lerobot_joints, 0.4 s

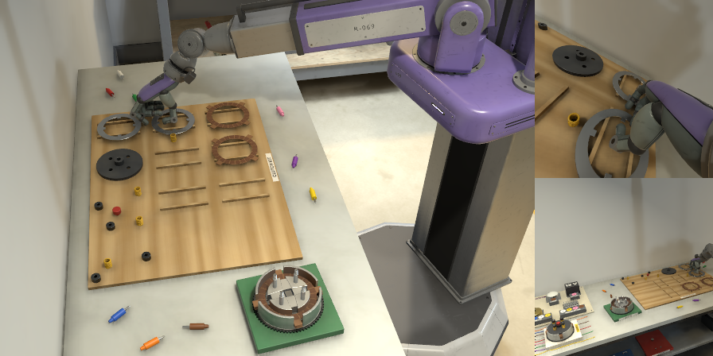R joints 33 76 124 26 -44 -23, 666 -304 869, 7 20 -98, 94 -34 0, 15, tips 17 24 104, 18 71 105, 7 36 87, -9 31 78, -19 33 70. Torso joints 705. Base. Camera 977 974 1847, -32 -67 -67, -90 43 0
{"j1.pos": 33.1, "j2.pos": 76.3, "j3.pos": 123.7, "j4.pos": 25.8, "j5.pos": -44.4, "j6.pos": -22.7, "grip.pos": 16, "thumb_x.pos": 17.2, "thumb_y.pos": 23.8, "thumb_z.pos": 103.7, "index_x.pos": 17.5, "index_y.pos": 71.4, "index_z.pos": 105.2, "middle_x.pos": 6.7, "middle_y.pos": 36.1, "middle_z.pos": 87.1, "ring_x.pos": -8.6, "ring_y.pos": 31.3, "ring_z.pos": 78.1, "little_x.pos": -18.7, "little_y.pos": 32.6, "little_z.pos": 70.3, "t1.pos": 704.8, "forward.pos": 0.0, "left.pos": 0.0, "turn_left.pos": 0.0}

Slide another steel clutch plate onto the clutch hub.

{"j1.pos": 33.1, "j2.pos": 76.2, "j3.pos": 123.8, "j4.pos": 25.9, "j5.pos": -44.3, "j6.pos": -22.8, "grip.pos": 8, "thumb_x.pos": 17.2, "thumb_y.pos": 28.8, "thumb_z.pos": 103.7, "index_x.pos": 17.5, "index_y.pos": 66.4, "index_z.pos": 105.2, "middle_x.pos": 6.7, "middle_y.pos": 36.1, "middle_z.pos": 87.2, "ring_x.pos": -8.7, "ring_y.pos": 31.2, "ring_z.pos": 76.9, "little_x.pos": -18.4, "little_y.pos": 32.8, "little_z.pos": 70.8, "t1.pos": 704.8, "forward.pos": -0.1, "left.pos": 0.2, "turn_left.pos": 0.0}
